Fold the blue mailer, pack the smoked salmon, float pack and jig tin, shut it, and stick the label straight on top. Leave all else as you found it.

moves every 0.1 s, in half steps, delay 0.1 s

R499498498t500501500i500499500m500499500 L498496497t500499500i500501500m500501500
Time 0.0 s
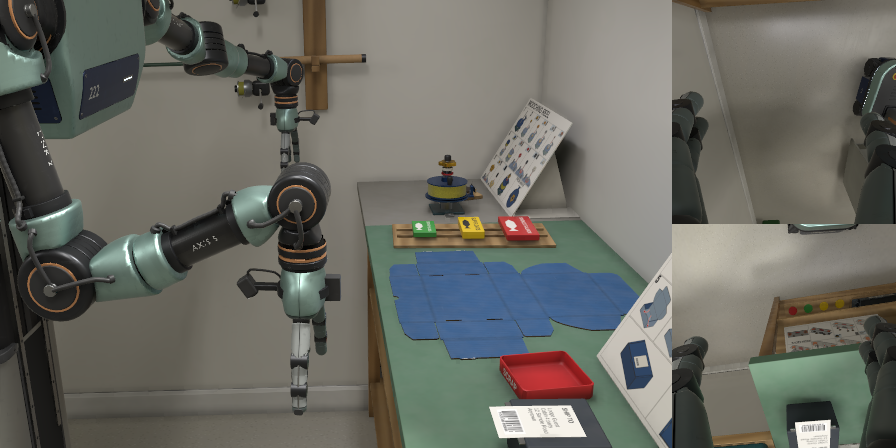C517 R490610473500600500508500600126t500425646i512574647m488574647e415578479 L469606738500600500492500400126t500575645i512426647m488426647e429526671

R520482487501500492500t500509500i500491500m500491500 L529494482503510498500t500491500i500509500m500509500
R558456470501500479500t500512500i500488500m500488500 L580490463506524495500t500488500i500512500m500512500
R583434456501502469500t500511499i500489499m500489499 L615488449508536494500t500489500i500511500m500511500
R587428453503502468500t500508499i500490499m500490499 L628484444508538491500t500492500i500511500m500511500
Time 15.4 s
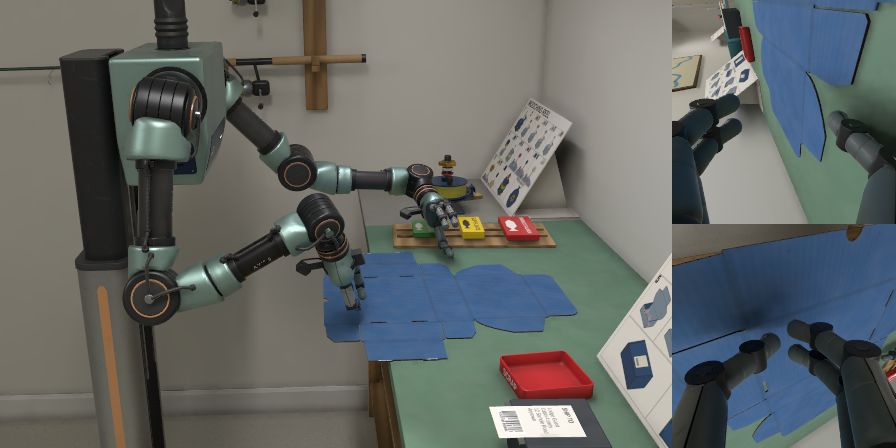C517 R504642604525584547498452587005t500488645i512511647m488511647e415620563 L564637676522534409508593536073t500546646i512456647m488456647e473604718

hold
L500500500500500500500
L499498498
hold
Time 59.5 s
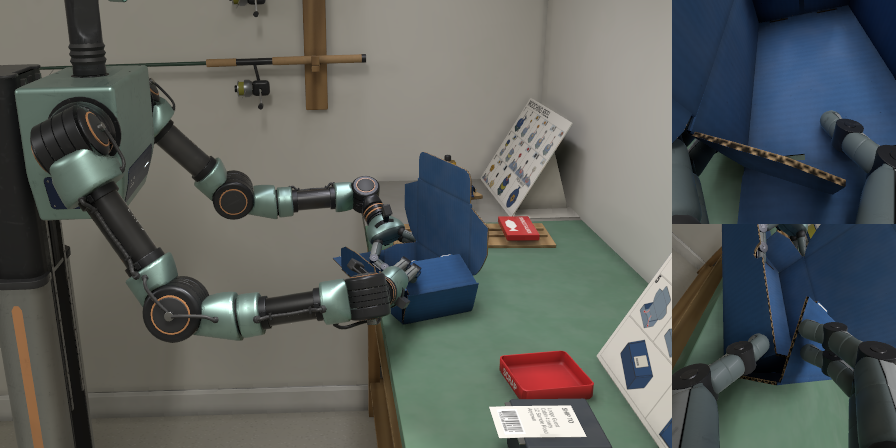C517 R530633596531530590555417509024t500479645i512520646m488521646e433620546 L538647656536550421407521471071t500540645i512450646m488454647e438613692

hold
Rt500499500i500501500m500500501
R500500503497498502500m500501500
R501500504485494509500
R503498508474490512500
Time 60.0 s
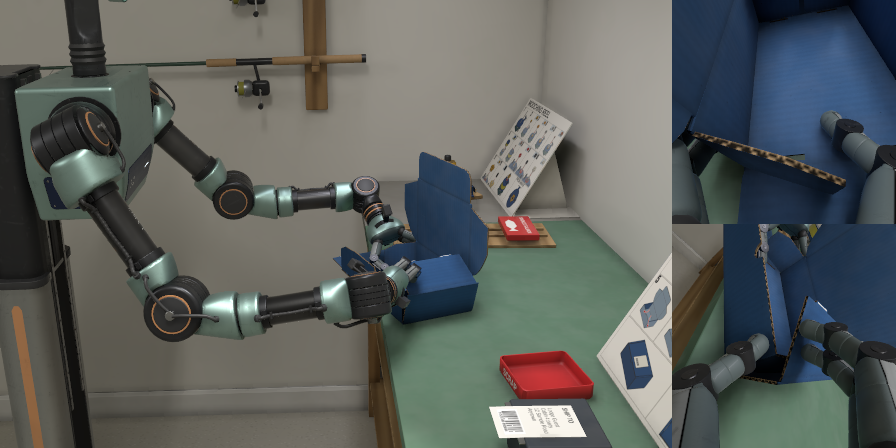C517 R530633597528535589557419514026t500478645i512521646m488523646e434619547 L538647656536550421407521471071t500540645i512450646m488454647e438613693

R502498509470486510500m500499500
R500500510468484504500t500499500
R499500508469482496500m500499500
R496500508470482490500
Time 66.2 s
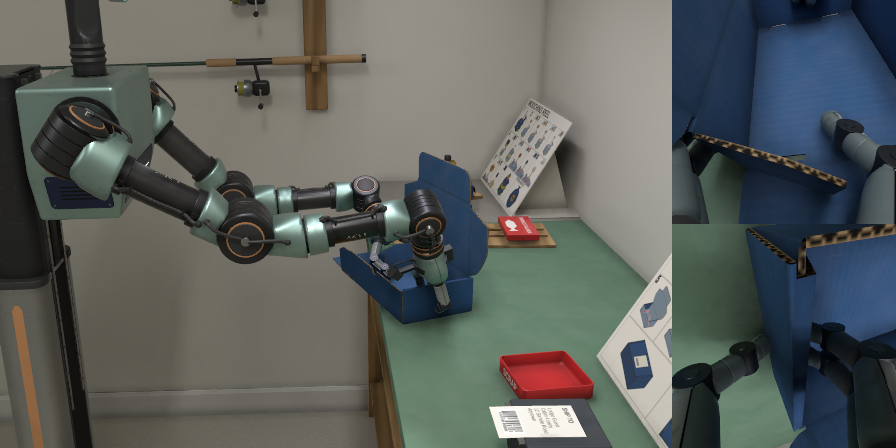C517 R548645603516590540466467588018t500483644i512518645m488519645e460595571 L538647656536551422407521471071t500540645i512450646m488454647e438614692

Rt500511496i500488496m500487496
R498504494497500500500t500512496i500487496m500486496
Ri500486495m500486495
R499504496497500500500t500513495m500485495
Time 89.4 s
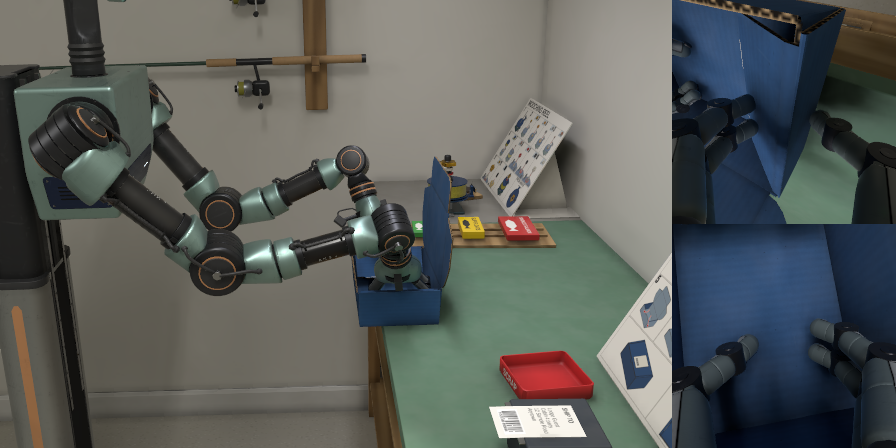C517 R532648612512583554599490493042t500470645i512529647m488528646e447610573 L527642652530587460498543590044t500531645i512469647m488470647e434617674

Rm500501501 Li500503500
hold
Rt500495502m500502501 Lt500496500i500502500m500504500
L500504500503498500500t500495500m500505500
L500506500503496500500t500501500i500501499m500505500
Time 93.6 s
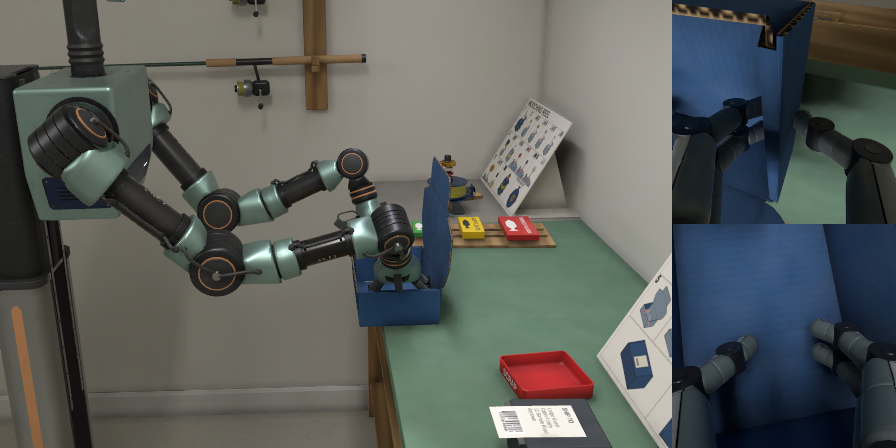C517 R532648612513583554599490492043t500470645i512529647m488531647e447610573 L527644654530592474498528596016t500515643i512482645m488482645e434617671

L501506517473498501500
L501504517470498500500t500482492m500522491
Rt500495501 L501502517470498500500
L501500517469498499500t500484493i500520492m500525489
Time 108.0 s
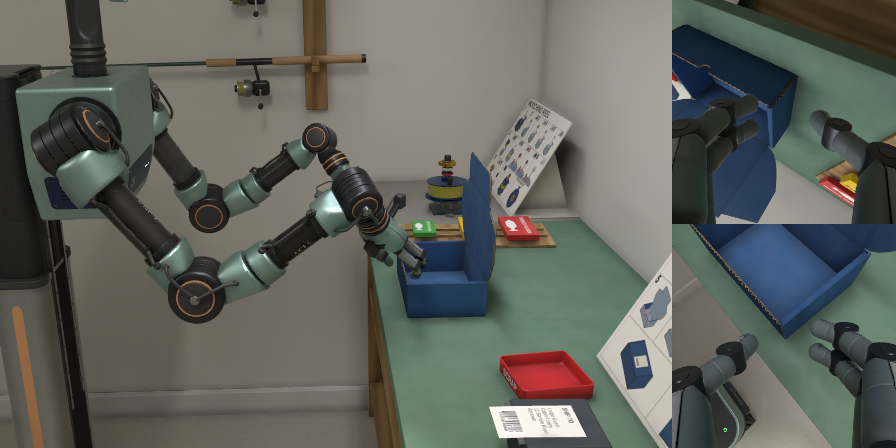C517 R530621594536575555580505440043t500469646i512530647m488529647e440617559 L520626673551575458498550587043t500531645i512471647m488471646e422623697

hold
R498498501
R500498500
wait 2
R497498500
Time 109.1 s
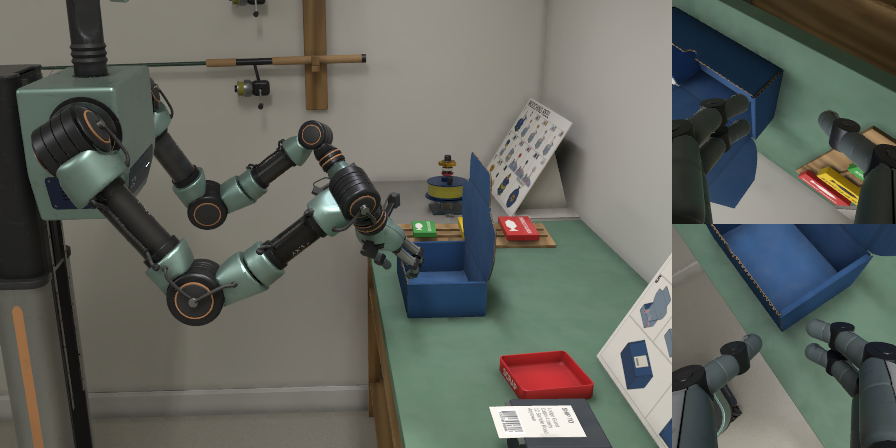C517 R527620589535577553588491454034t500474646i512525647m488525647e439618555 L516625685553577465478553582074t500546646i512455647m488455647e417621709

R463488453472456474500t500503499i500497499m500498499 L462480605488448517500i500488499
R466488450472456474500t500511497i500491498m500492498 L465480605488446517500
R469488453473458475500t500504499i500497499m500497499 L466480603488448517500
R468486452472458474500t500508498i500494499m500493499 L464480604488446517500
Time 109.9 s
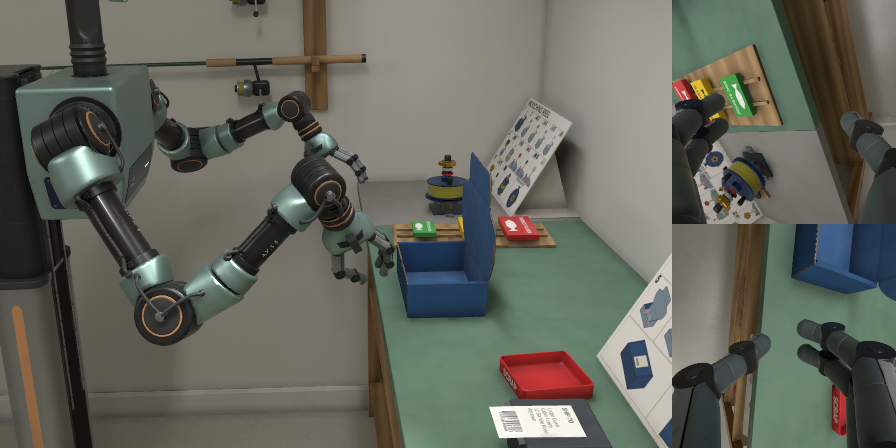C517 R513615569537583543583450525024t500479646i512520646m488520646e431617533 L502617730549587492418549530097t500558646i512444647m488444647e399593749

R476482453472458474500 L467480604489448516500
R477480454475456474500 L464482604489448516500
R476480453475456474500 L464480607489446519500
R476478453472456474500 L464480607489446519500
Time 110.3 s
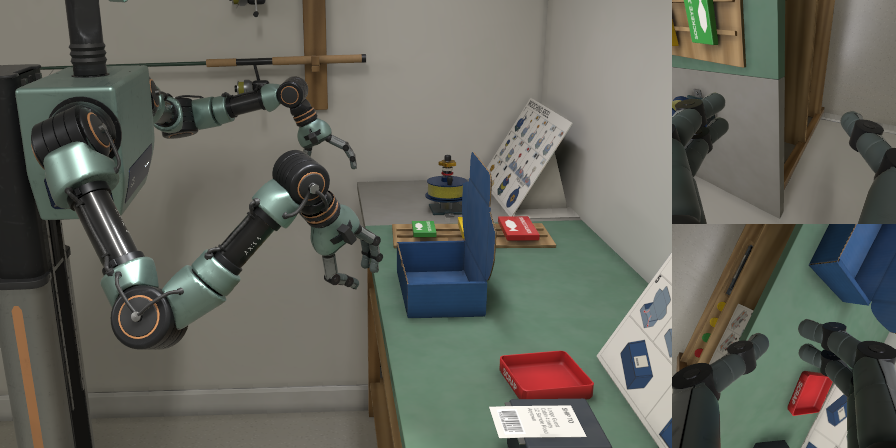C517 R509611560540583538559444558025t500478646i512520646m488520646e426612518 L495614753539592502408539492097t500558646i512444647m488444647e394576757

R479476456472458474500 L466480603488448517500
R480476457474458472500 L466480607489448516500
R483480468478466479500 L465482608491448517500
R491490485490482490500 L465482605491448517500
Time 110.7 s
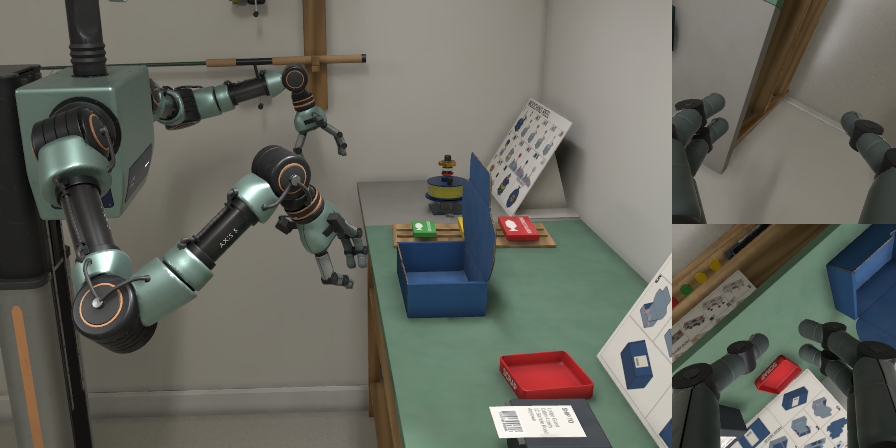C517 R505607551545582535529450581025t500478646i512520646m488520646e418602503 L488610776526596506414526455097t500558646i512444647m488444647e398574757

L465482605491448517500
R500500500 L468484603491450517500
L474486581492458516500
L487492535
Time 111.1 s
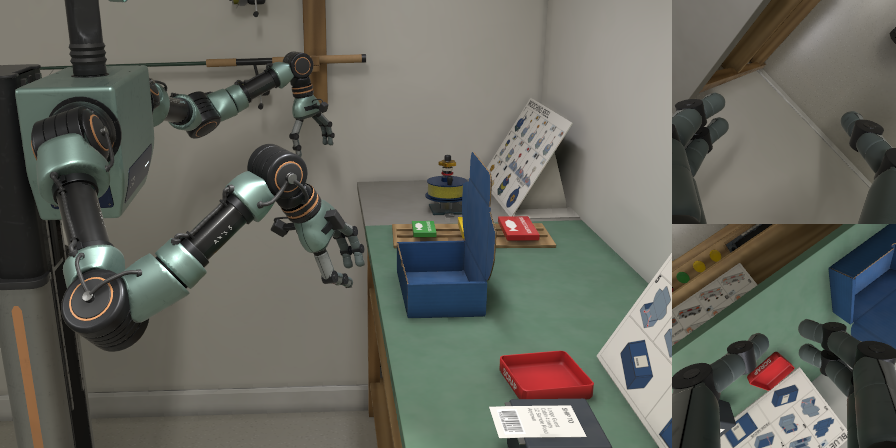C517 R505606551545582535527450583025t500478646i512520646m488520646e418601502 L482607797512599504434511426097t500558646i512444647m488444647e412576753

L493496508502494503500
hold
hold
hold
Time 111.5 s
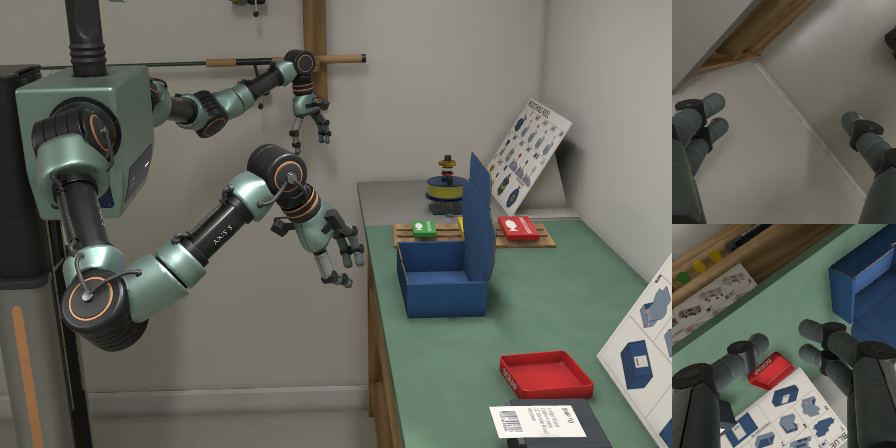C517 R505606551545582535527450583025t500478646i512520646m488520646e418601502 L481607798511599505435511424097t500558646i512444647m488444647e413576752

hold
R499500496 L500498497
L499498496
hold
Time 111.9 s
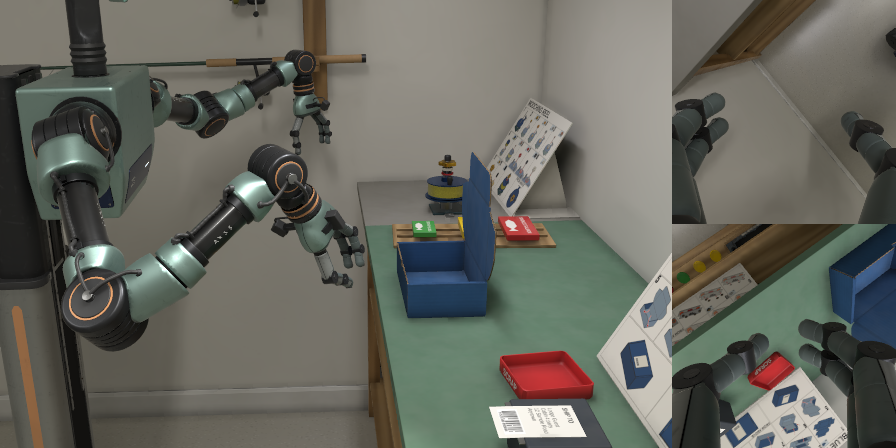C517 R505607551545582535527450583025t500478646i512520646m488520646e417601502 L481607798511599505435511424097t500558646i512444647m488444647e414576752

hold
hold
B500501498
B500505491
B501512481
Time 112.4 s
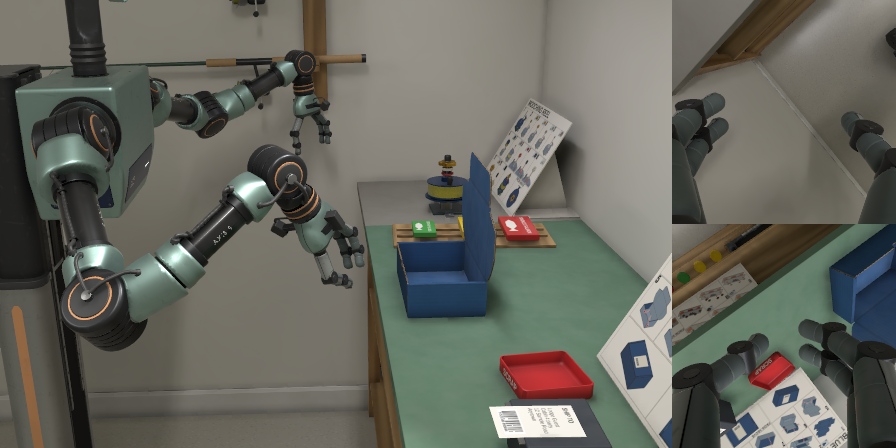C517 R505607550545582535527450582025t500478646i512520646m488520646e416601502 L482607798511599505435511425097t500558646i512444647m488444647e415576752

B501520470
B502527460
B503532451
B504538442
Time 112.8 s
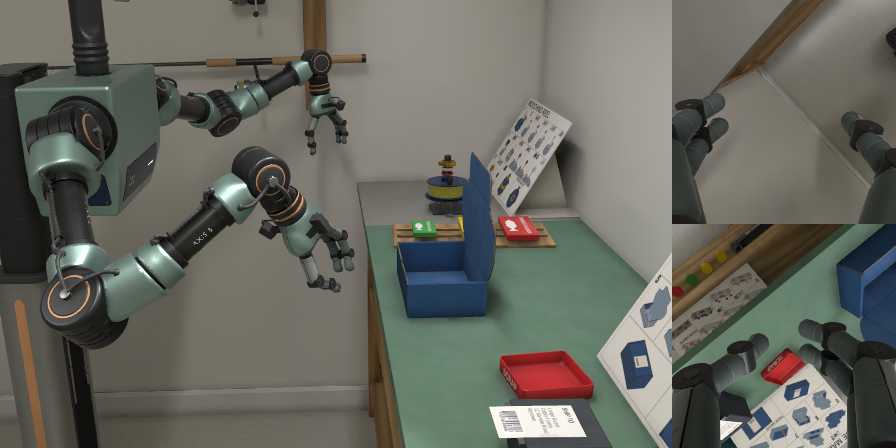C517 R498607546548582531535450579025t500478646i512520646m488520646e404601508 L499607795511599504428511431097t500558646i512444647m488444647e430576757

B504542435
B505545430
B506549423
B507551421
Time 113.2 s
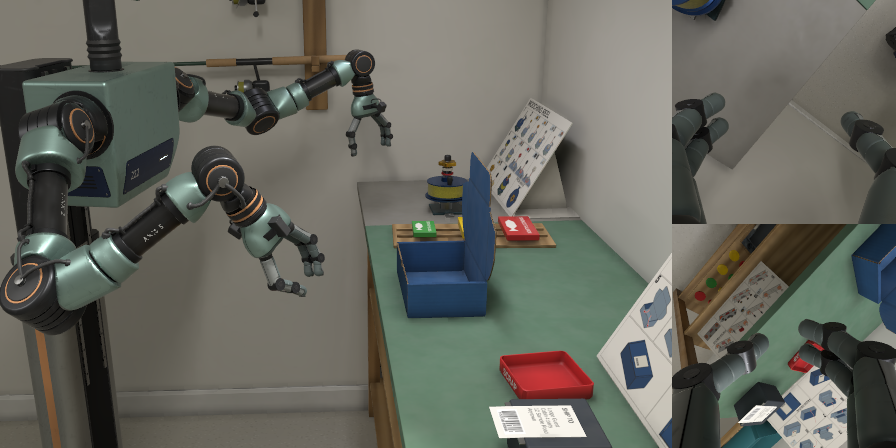C517 R483606542553582521550450571025t500478646i512520646m488520646e382601523 L532607785512599502416511447097t500558646i512444647m488444647e459576761

B507552418
B507552418
B506553416
B506550422
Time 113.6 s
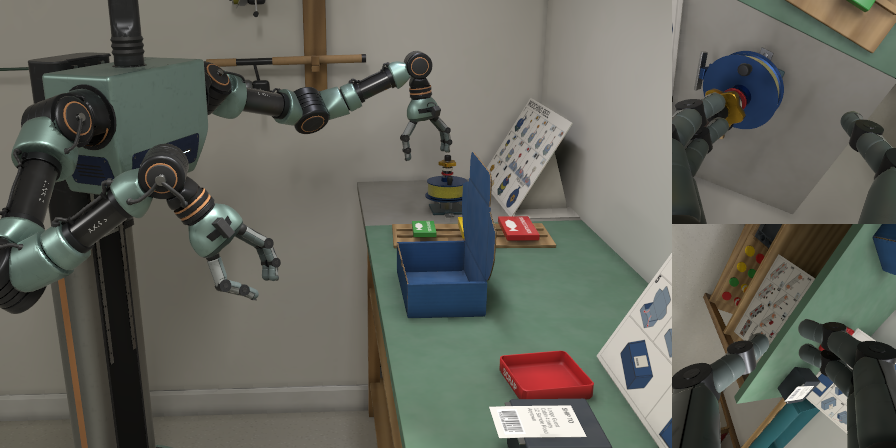C517 R464606539557582507565450557025t500478646i512520646m488520646e361601545 L570607764512599499406511468097t500558646i512444647m488444647e493576758

B506549425
B505545431
B504541435
B504537442
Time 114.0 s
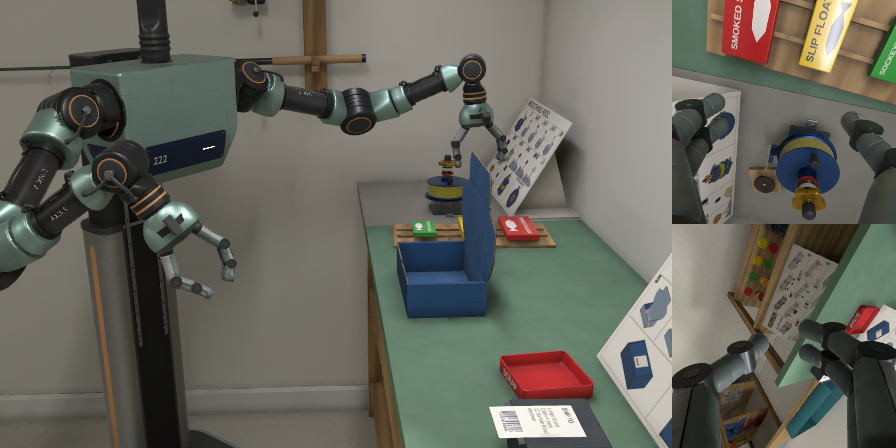C517 R447606542557582495576450542025t500478646i512520646m488520646e348601569 L599607738511599496401511489097t500558646i512444647m488444647e521576749

B503531452
B502526460
B501518471
B501511482
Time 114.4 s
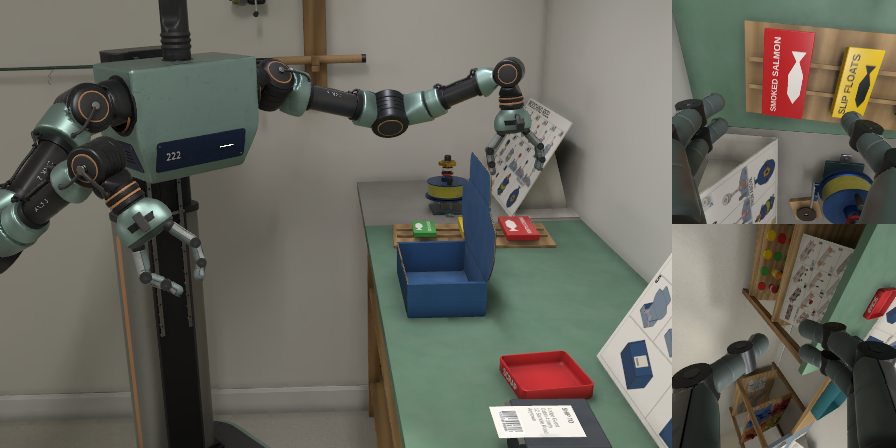C517 R437606545555582487581450531025t500478646i512520646m488520646e343601583 L614607719510599495401511503097t500558646i512444647m488444647e536576742

hold
hold
hold
hold
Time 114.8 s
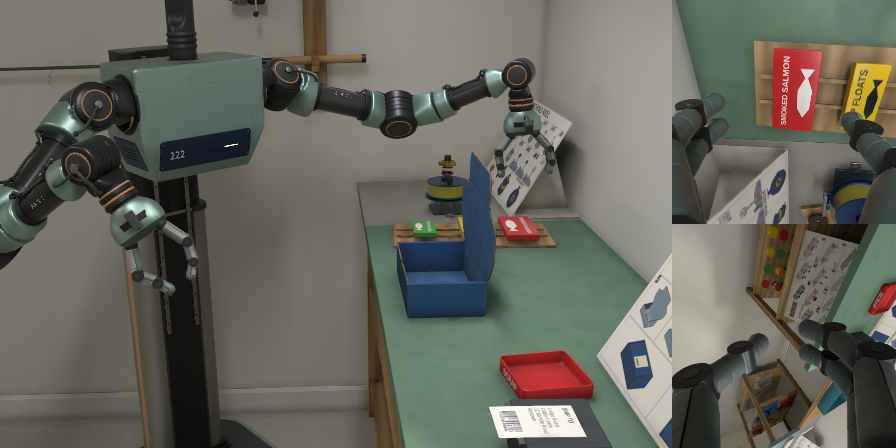C517 R435607545555582486582450529025t500478646i512520646m488520646e342601584 L615607715511599495401511505097t500558646i512444647m488444647e538576741

hold
hold
hold
hold
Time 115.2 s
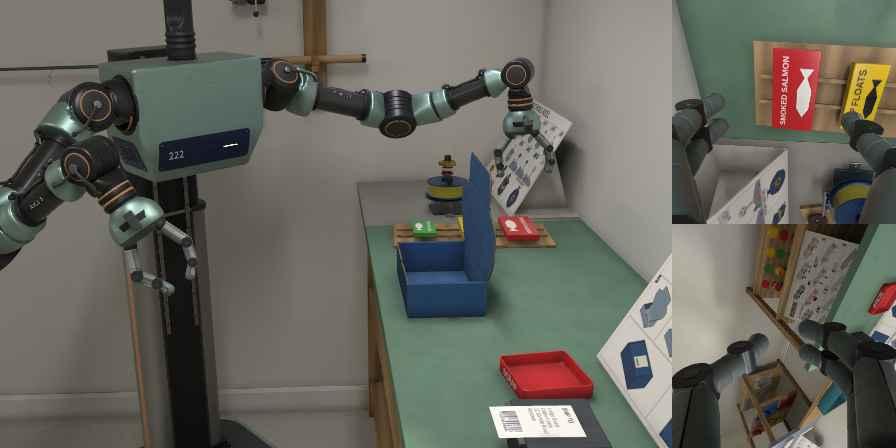C517 R435606545555582486582450530025t500478646i512520646m488520646e343601584 L616607715511599495401511505097t500558646i512444647m488444647e538576741

hold
L495546506
L494596512
L495620516
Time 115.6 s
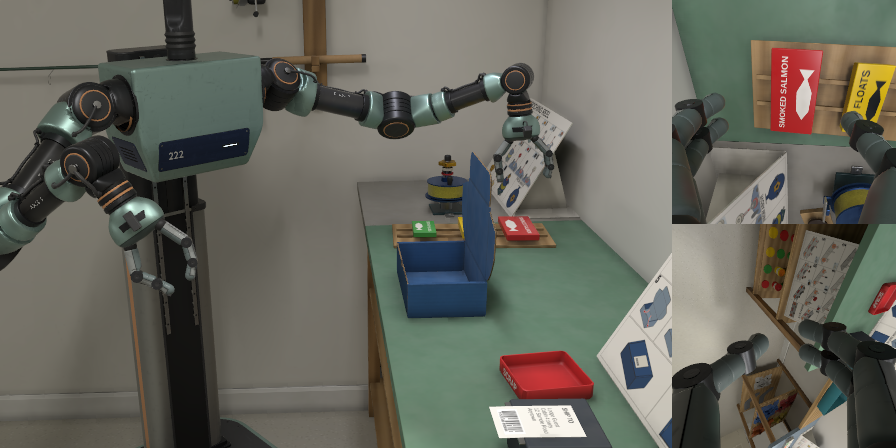C517 R435607545555582486581450529025t500478646i512520646m488520646e343601584 L615617716510599495401511505097t500558646i512444647m488444647e536579744

L497610515498498501500
L495570509
L497522502
hold
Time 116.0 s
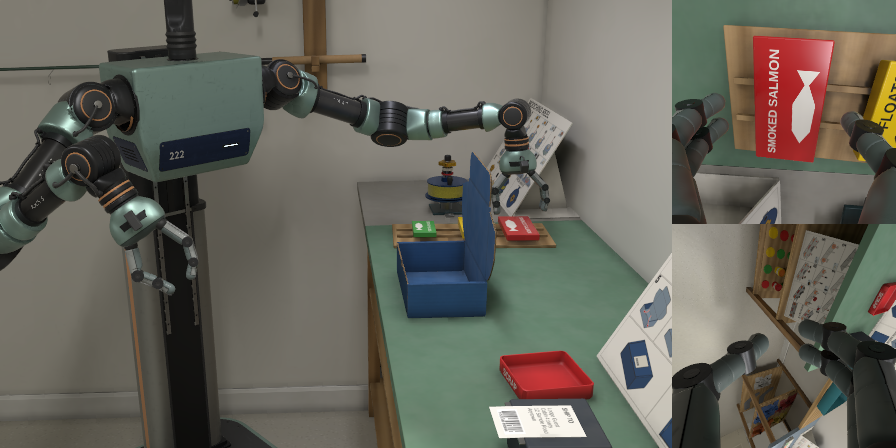C517 R435606545555582486582450530025t500478646i512520646m488520646e343601584 L615633718510599495401510504097t500558646i512444647m488444647e533583745

hold
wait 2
L497496502
hold
L497496502
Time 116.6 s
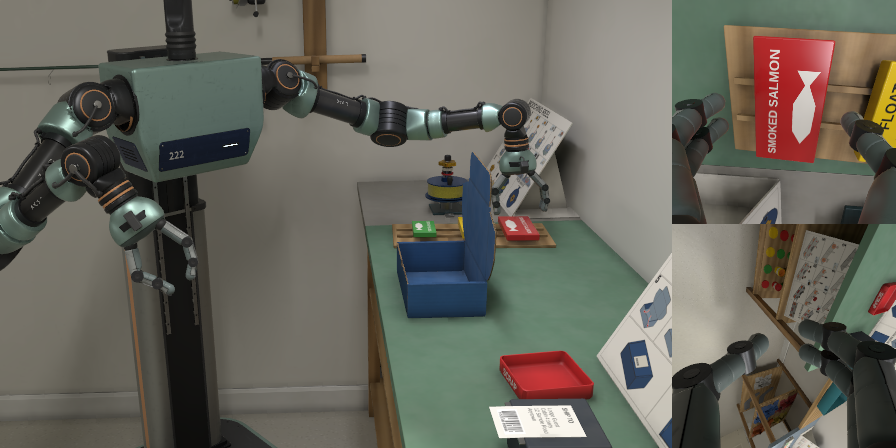C517 R435607545555582486582450530025t500478646i512520646m488520646e343601584 L615632718510599495401510504097t500558646i512444647m488444647e533583746

hold
hold
hold
L497528500502500503500
L496556495506500508500
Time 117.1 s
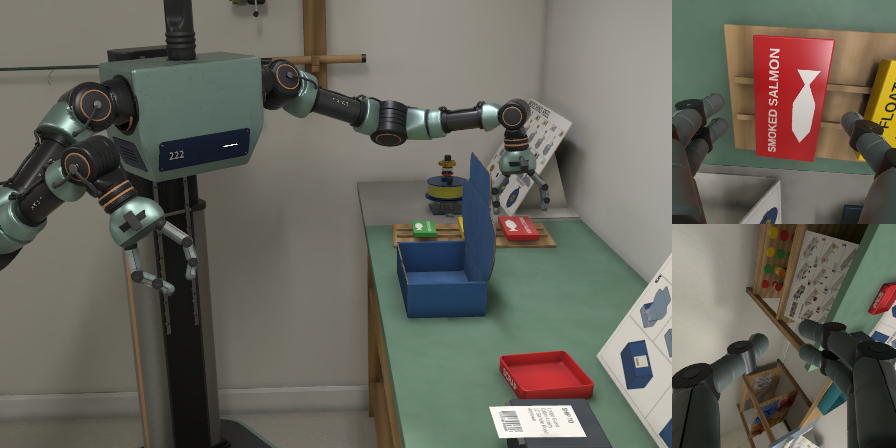C517 R435606545555582486582450530025t500478646i512520646m488520646e343601584 L615634719509599495401509504097t500558646i512444647m488444647e534584744

L497562492507500509500
L498546497508500507500
L498522501
hold
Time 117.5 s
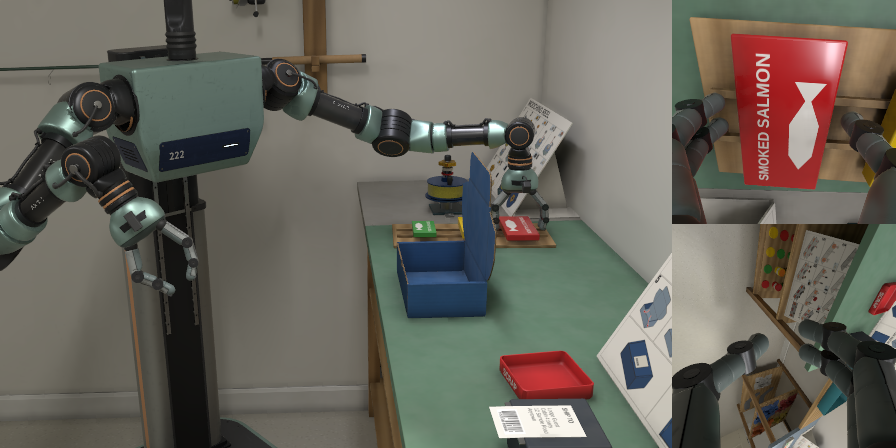C517 R435607545555582486582450529025t500478646i512520646m488520646e343601584 L615645718504600500400504504097t500558646i512444647m488444647e535587736

hold
hold
L497498500t500494500i500504500m500504500
Li500505500
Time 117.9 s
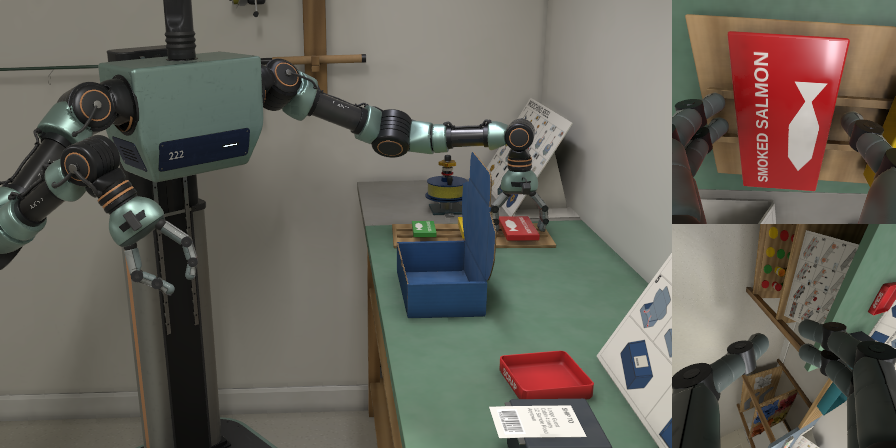C517 R435607545555582486582450530025t500478646i512520646m488520646e343601584 L615645718504600500400504504095t500557646i512444646m488444647e535587736

Lt500495500i500505500m500505500
Li500505500m500505500
Li500505500m500505500
Lt500498500i500505500m500505500
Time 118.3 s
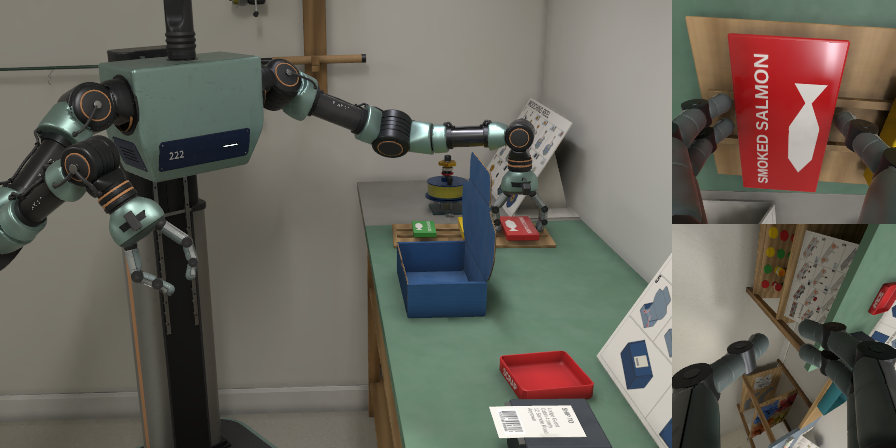C517 R435606545555582486582450529025t500478646i512520646m488520646e343601584 L615645718504600500400504504085t500552646i512451646m488450647e534587736

Lt500497500i500505500m500505500
Lt500496500i500505500m500505500
Lt500496500i500505500m500505500
Lt500501500i500501500m500501500
Lt500496500i500504500m500504500
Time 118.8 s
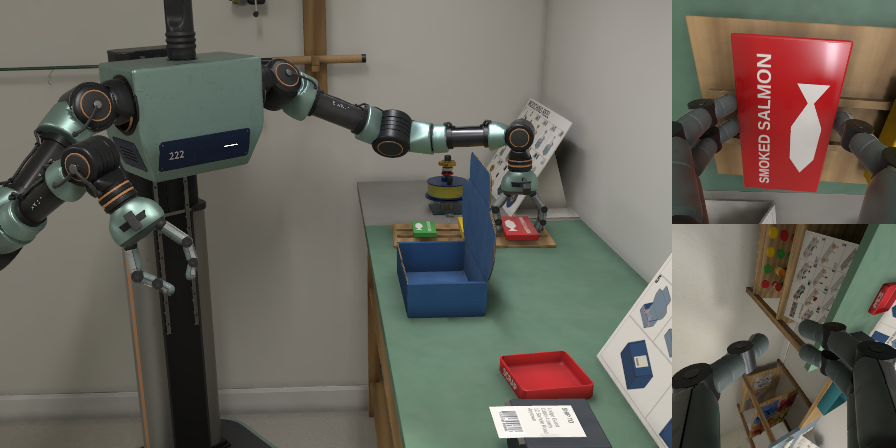C517 R435607545555582486582450529025t500478646i512520646m488520646e343601584 L615645718504600500400504504076t500549646i512455647m488455647e535587736

Lt500490500i500508500m500507500
Lt500485499i500511499m500510499
Lt500487499m500510499
Lt500485499i500512499m500512499
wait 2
L497450502494500492500
L495408504489500486500
L494422505491500489500
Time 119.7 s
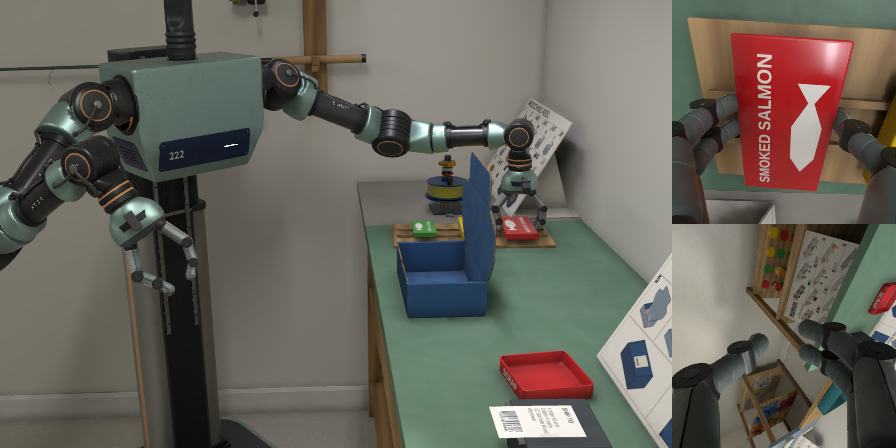C517 R435607545555582486582450529025t500478646i512520646m488520646e343601584 L615639718507600497400508504075t500548645i512456646m488456647e533585744

L494466502
hold
hold
hold
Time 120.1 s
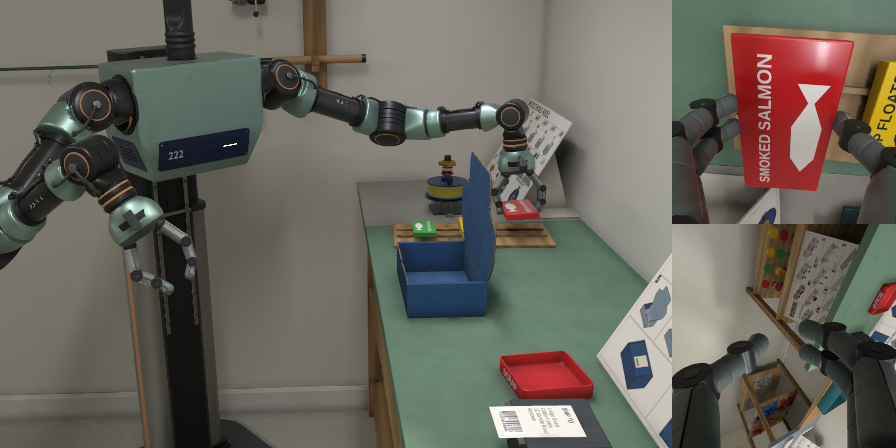C517 R435607545555582486582450529025t500478646i512520646m488520646e343601584 L614633718510599494401511504075t500548645i512456646m488456647e533583746

hold
L494492502
L494494502
hold
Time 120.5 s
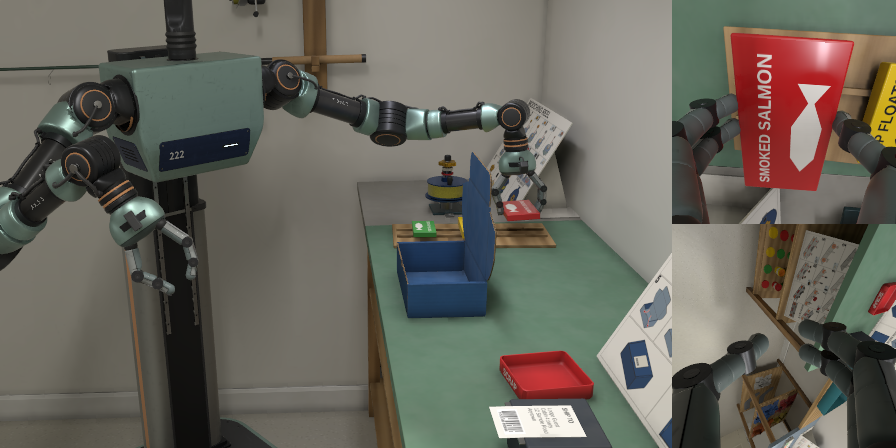C517 R435606545555582486582450530025t500478646i512520646m488520646e343601584 L614632718510599494401511504075t500548645i512456646m488456647e533583746

hold
hold
hold
R496496501 L496492501
R496488501e503492500 L496484501e500490500
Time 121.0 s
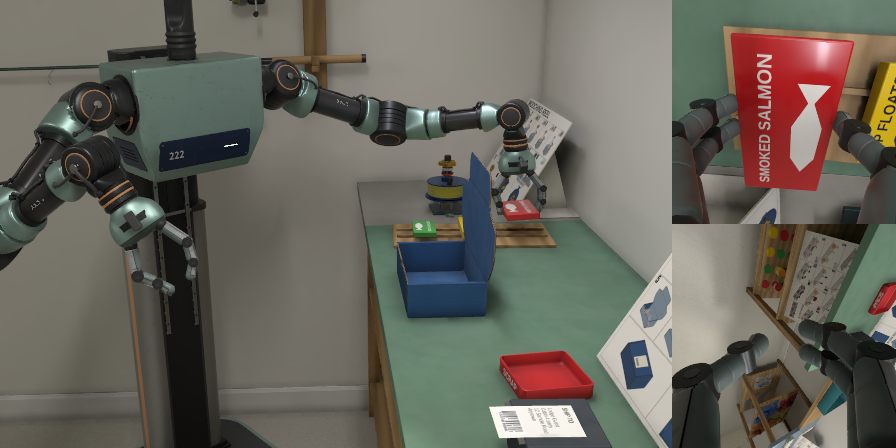C517 R435606545555582486582450529025t500478646i512520646m488520646e343601584 L614632718510599494401510504075t500548645i512456646m488456647e533583747

R496476501e504480502 L497474502e500478500
R497466500e504470502 L497464502e500466497
R497456502e506462501 L496454501e500460497
R497448502e506458498 L496446501e502456499
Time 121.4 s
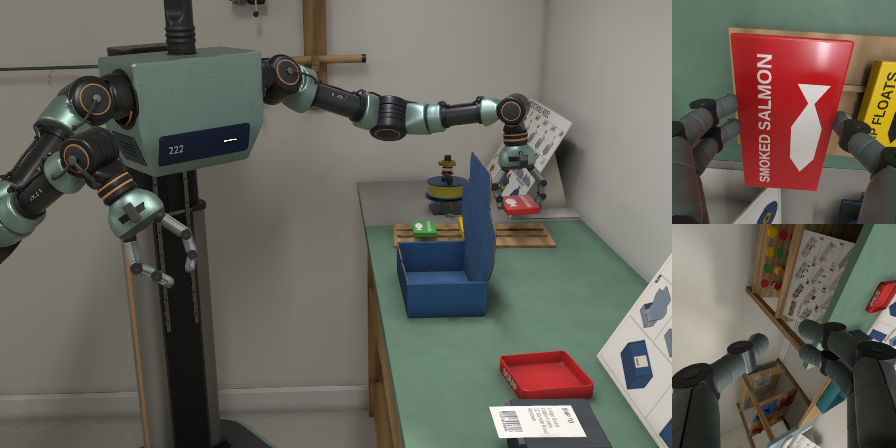C517 R435601545555582486582450530025t500478646i512520646m488520646e343594584 L614627718510599494401511504075t500548645i512456646m488456647e533576747

R496446501e506456495 L497442500e502454499
R496452501e506460498 L497448500e502458496
R497458500e504462499 L497454500e500460497
R497458500e504462499 L497456502e500460497
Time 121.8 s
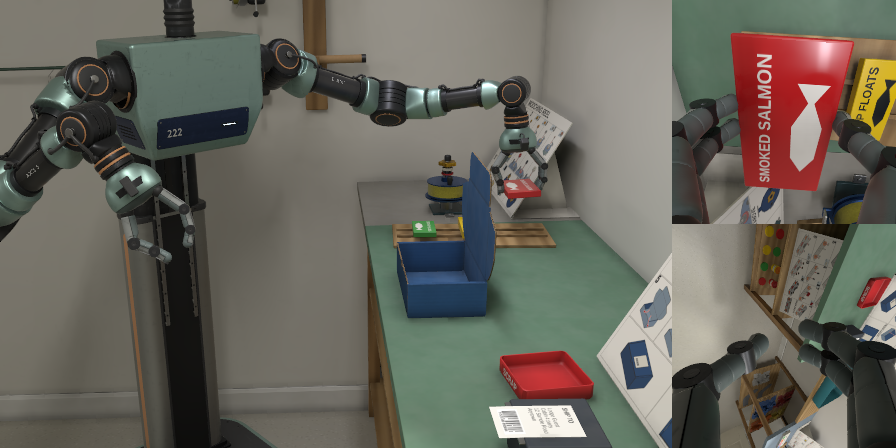C517 R435590545555582486582450529025t500478646i512520646m488520646e343585583 L614616718510599494401511504075t500548645i512456646m488456647e533567747

R497458500e503460500 L497456502e500460497
R496456501e503460500 L496454501e500460497
R496458501e503462500 L497456500e500460497
R496458501e504462499 L497454500e500460497
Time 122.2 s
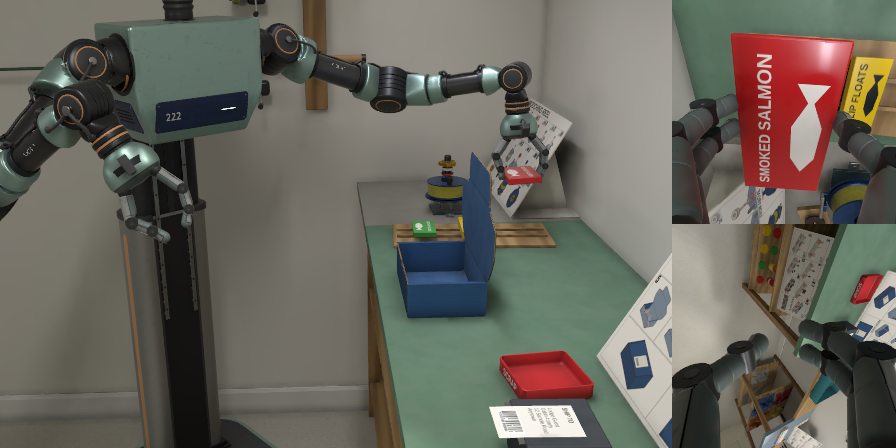C517 R435582545555582486582450530025t500478646i512520646m488520646e343576583 L614607718510599494401511504075t500548645i512456646m488456647e533558747

R497458502e504462502 L496456501e500460497
R497458502e504462502 L496456501e500458497
R496458501e504460502 L497456502e500460497
R496458501e503460500 L496454501e500460497
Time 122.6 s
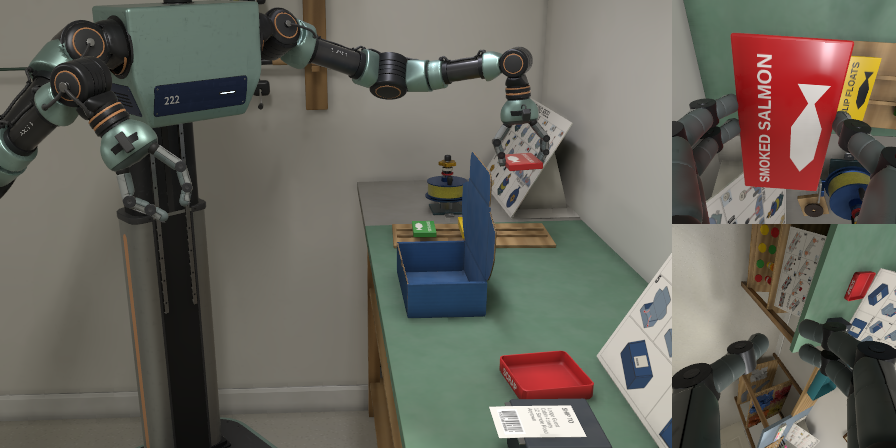C517 R435573545555582486582450529025t500478646i512520646m488520646e343567584 L614599718510599494401511504075t500548645i512456646m488456647e533549747

R496458501e504462499 L496454501e500460497
R497458500e506462501 L497456500e500460497
R497454500e506460501 L498452501e500458497
R496458501e503460500 L496456501e500460497
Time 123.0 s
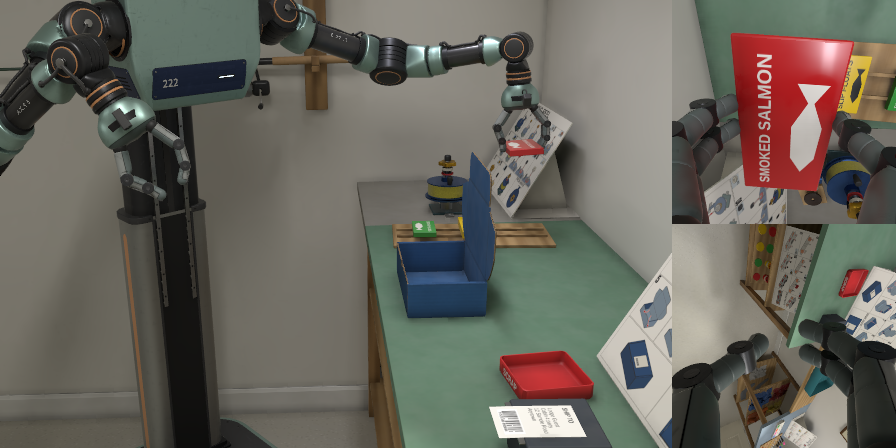C517 R435564545555582486582450530025t500478646i512520646m488520646e343558584 L614590718510599494401511504075t500548645i512456646m488456647e533540747

R496462501e501462502 L496458501e500462497
R496470501e499466506 L496468501e499464496
R496482501e502480506 L496480501e499478496
L496490501
